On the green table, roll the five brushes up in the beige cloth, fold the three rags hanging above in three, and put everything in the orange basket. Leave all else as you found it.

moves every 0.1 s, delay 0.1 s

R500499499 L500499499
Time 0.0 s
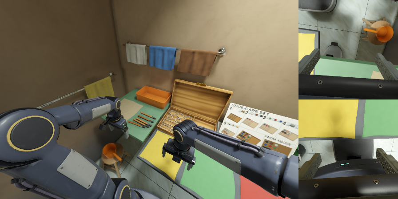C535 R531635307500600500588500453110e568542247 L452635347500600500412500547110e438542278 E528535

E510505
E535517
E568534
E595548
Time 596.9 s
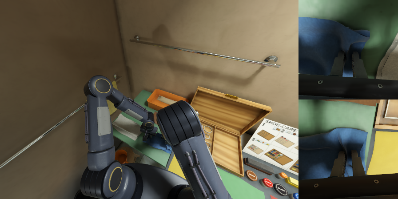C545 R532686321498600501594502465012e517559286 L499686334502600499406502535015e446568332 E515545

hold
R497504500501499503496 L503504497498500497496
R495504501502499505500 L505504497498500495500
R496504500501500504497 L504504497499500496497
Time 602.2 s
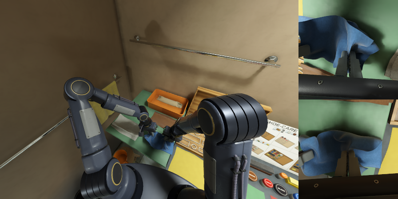C545 R526673323473596510590529466002e539547281 L504674331527596490411529534003e429567325 E515545

R505514497498500494500 L496513501
R505513498497500493500 L496512501501499502500
R505512498497500493500 L496510501
R504511497498499493500 L496509501501500502500
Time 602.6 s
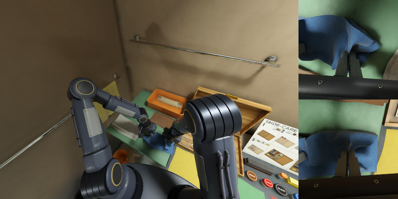C545 R528679322483598507592519465002e533550284 L502679332525596491410527534003e430569327 E515545

R503511498498500494500 L496509500
R503511498498500494500 L497508500501500501500e501506505
R503511498498500494500 L497508501501500501500
R503509498498500494500e477513501 L497507500501500502500
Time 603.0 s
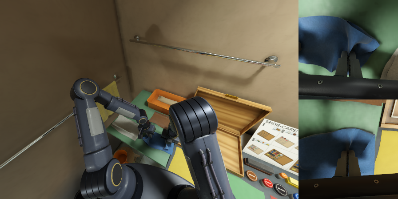C545 R530684322492600503593509465002e524555286 L500683332523597492409525534003e432571329 E515545

R503507498498500494500 L498505500
R503505498498500495510 L499503499500500502500
R503503497498500497506 L499502500
R503503498499500498512
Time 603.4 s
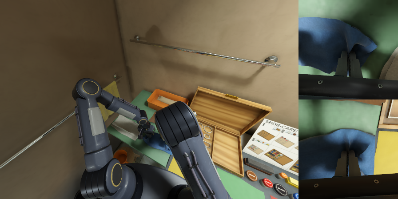C545 R530686322499600500594501465002e516559285 L500685333521597492409522534003e433572331 E515545

R504503498
R504503497500500500521 L500501499
R505502497
R505503496500500500517
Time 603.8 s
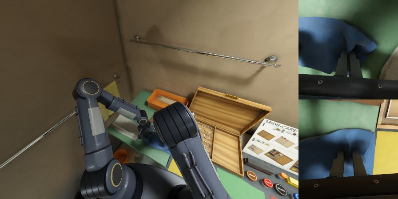C545 R531686322500600500594500465022e515560285 L500685333521597492409522534003e433572331 E515545

R506503496
R508503496500500500510
R509503495
R509503495
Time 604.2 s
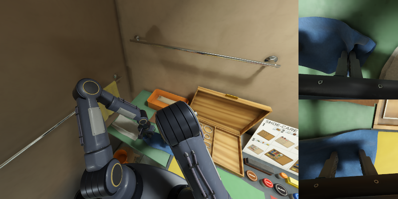C545 R533686321500600500594500465041e516559286 L500685333521597492409522534003e433572331 E515545

hold
hold
hold
R502497498500500500504
R501493498500500500507
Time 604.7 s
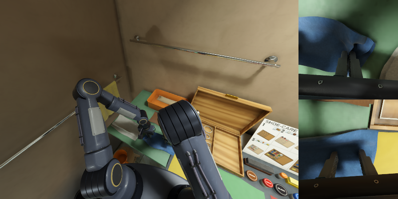C545 R534686320500600500594500465041e518559286 L500685333521597492409522534003e433572331 E515545

R499494499 L498500500
R497497500500500500509 L496500500
R497499501 L494500501
R497499501500500500504 L493500501
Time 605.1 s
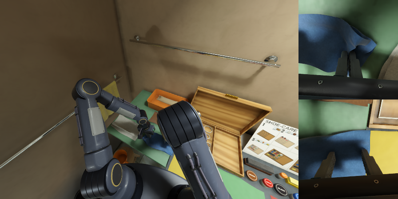C545 R534684320500600500594500465052e517558284 L499685333521598492409522534003e432572330 E515545

R498499500 L494500501
R498500499 L495500501
R499502499
R500503499
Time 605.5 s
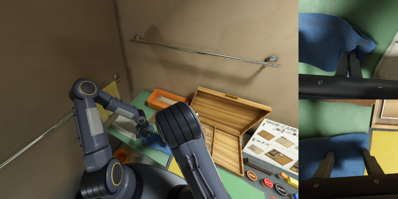C545 R533684321501600500594499465056e516558284 L496685334521598492409522534003e430571329 E515545

R501506499
R501508499
hold
hold
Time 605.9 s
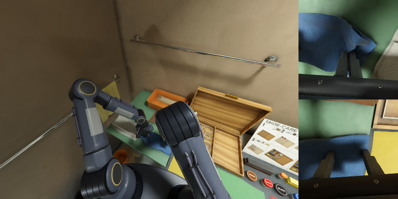C545 R533686321501600500594499465056e516559285 L496685334521598492409522534003e430571329 E515545

hold
hold
R501504499500500501494 L502500498500500500504
L503500498
L505500497
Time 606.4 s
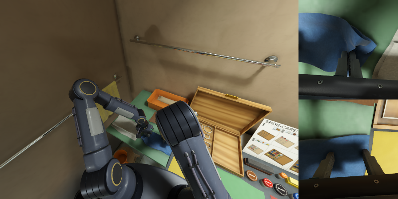C545 R533686321500600500594500465056e517559286 L496685334521598492409522534003e431571330 E515545

L505500497
R500504499500500500494 L505500497
L505500498
R500504499501500501494 L505500498
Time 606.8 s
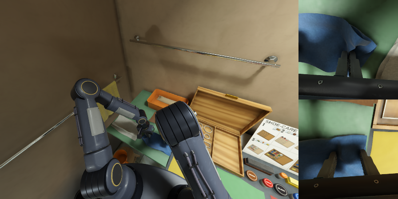C545 R533686321501600500594499465045e516559286 L498685334521598492409522534003e432571330 E515545

L505500498
R500504498500500501494 L505500497
L505500497
R499504499500500500494 L504500497
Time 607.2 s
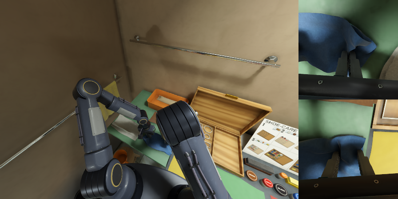C545 R533686321500600500594500465034e517559286 L500685333520598492409522534003e434571331 E515545

L505500498
R499504499500500501494 L506500497
L506500497
R500504499500500501494 L505500498
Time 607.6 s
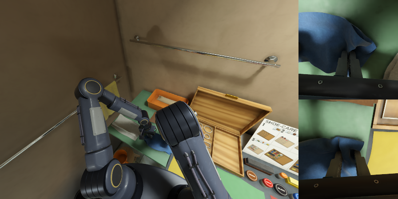C545 R533686321501600500594499465024e516559286 L501685332520598492409522534003e435571331 E515545

hold
R500504499500500500494
L501500499
R499504499500500501495
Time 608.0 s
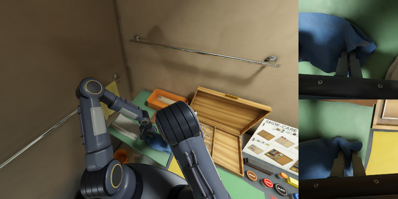C545 R533686321501600500594499465014e516559286 L502685332520598492409522534003e436571331 E515545

hold
hold
hold
R500503498501500500497
R500503499501500500504
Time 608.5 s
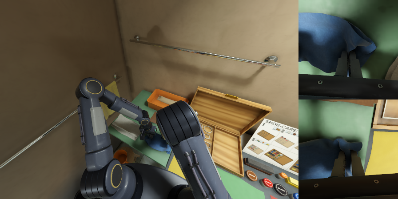C545 R533686321500600500594500465011e517559286 L502685332520598492409522534003e436571331 E515545

R499501499501500502500 L502499499
R499498499501500504504 L502498498500500499500
R499495499501500505500 L503496498
R499493499502500505504 L502494498
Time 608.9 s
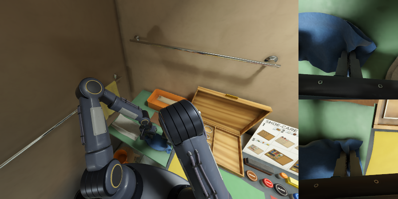C545 R533685321498600501594502465005e519558286 L502684332521597492409522534003e436571331 E515545

R499491499502500505500 L502492499500500499500
R499490499502500504504 L502492499
R498489500502500505500 L502492498500500499500
R498490500502500505500e512493496 L502492498500500498500
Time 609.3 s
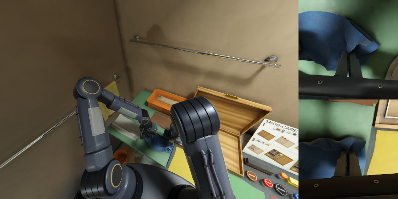C545 R532682321491600503593510465004e526554285 L503682332522597492409524534003e435570330 E515545

R498490500502500505500 L503491498499500498500
R498490500502500505500 L503490498499500498500
R498489500502500505500 L504490498
R497489500502500505500 L504490497499500498500
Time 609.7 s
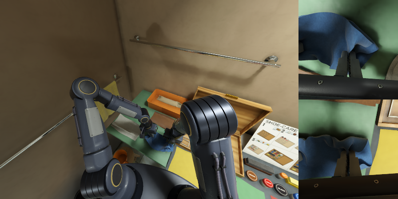C545 R531678321484598506592517466004e532550283 L504678331525597491410526534003e432569328 E515545

R497488501502500505500 L505488497
R497489501502500505500 L504488498
R498493499 L503493498500500499500
hold
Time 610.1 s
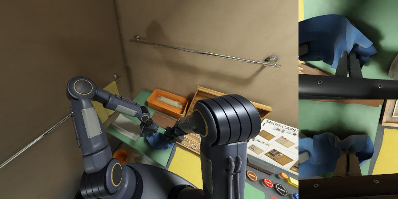C545 R530673322477597509591525466004e537547280 L506673330526596490410528534003e431567326 E515545

hold
hold
hold
hold
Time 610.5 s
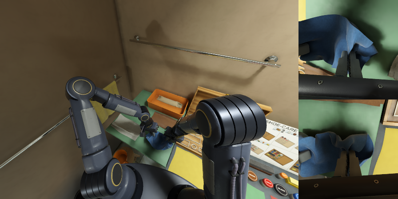C545 R529673322476597509591525466004e538547280 L506673330527596490410529534003e431567326 E515545

R500490501500500501500 L501489501
R500480503500501501500 L501480503500501501500e492495493
R501475505 L501475506e492495492
R501477507500501501500 L501477508500501501500e493496493
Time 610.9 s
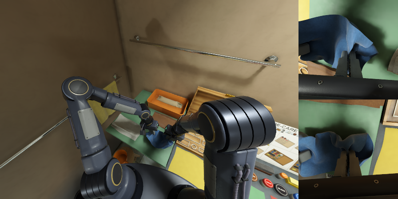C545 R529667323476597509590526466004e537545277 L506668331526596490410528534003e429565324 E515545

R501478511501501501500 L501478511
R502478513501502501500 L502479513501502500500
R502478517501502500500 L502478518501502500500
R502477522501502500500 L503476524501502500500
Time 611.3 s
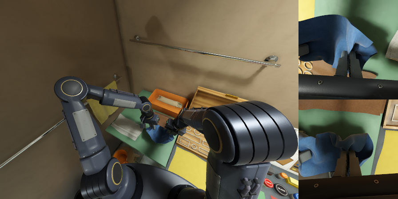C545 R530658328475596511589527464004e537543271 L506658337526596490411528536003e427563321 E515545

R503477529502502500500 L504476531502502499500
R504476535502502500500e492505509 L505477536502502499500
R505478540502503499500e491508514 L506478541502503499500
R505480542502503499500e493510519 L507480544
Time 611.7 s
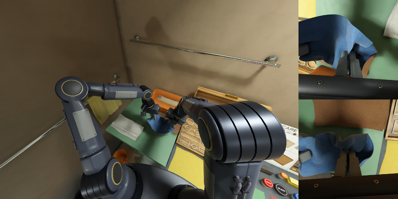C545 R531648342476596513588527462004e535543272 L508648351526596491412528539003e427564322 E515545

R507485541502502499500 L508485543502502500500
R509490538502502500500 L510490540503502500500
R509495536502502500500 L511495538503502499500e515519519
R511498535503502499500 L512498537502502499500
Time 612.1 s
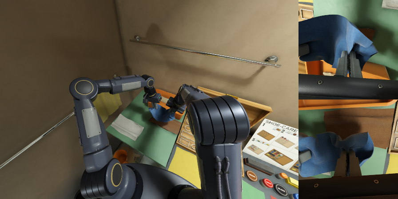C545 R534643359478596516587527459004e533548280 L511643369526596493414527543003e432569328 E515545

R511500536503502499500 L513500538502502499500
R512500535503502499500 L514500537503502499500
R513499535503502499500 L514499536503502498500
R513499534503502499500e503521525 L513499535503502498500
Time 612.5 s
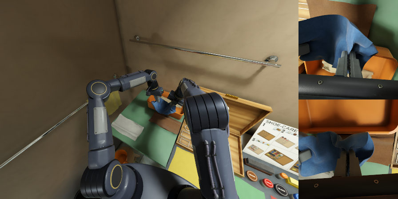C545 R539643374480596520587527458004e534555290 L517643386528596494416527547003e441578336 E515545

R512500532503502499500 L512500534503502499500
R511500529502502499500 L512500531503502499500
R510500525502502499500 L511500526
R509501521503502499500 L510501522502501499500
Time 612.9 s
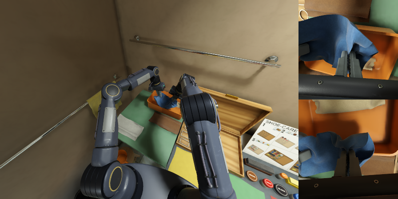C545 R543643388482596523586527456004e536564300 L522643400530595497418527550003e452585341 E515545

R508506517 L508506517502501499500
R507512514 L507512513
R506519510 L505519510
R504523507 L504524507
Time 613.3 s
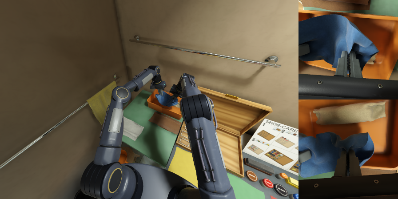C545 R547647396483595525586527456004e539570306 L525647408531595498419527551003e461592344 E515545

R502524503 L502524503
R501523500 L500523500
R500524498 L499524498e497515504
R500525498 L500525498e498516504
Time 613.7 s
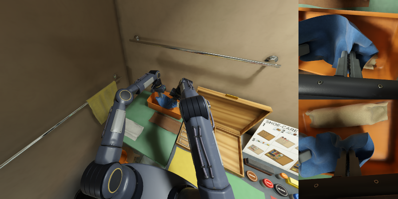C545 R547657397483595525586527456004e540575309 L525658409530595498419527551003e463598345 E515545

R500526498 L501525498e500514503
R501524499 L500524498e500514503
R500515499 L500515498
hold
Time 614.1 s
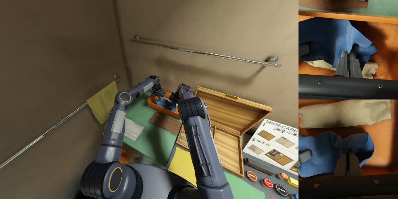C545 R547668397483595525586527456004e540579312 L525668409531595498419527551003e462603346 E515545

R500499498
hold
hold
hold
hold
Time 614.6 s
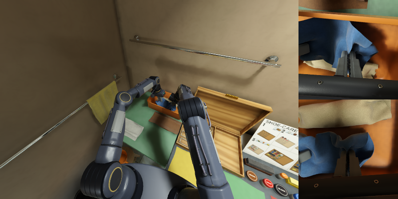C545 R547668397483595525586527456004e540580312 L526668409531595498419527551003e462604347 E515545

R500505499500501500500 L500505499501500501500
R500511498499501499500 L499511499501500502500
R501514498499501498500 L499515499501500502500
R502513497499500497500e494512505 L498513499502500502500
R502513496498500496500 L497513499503499504500
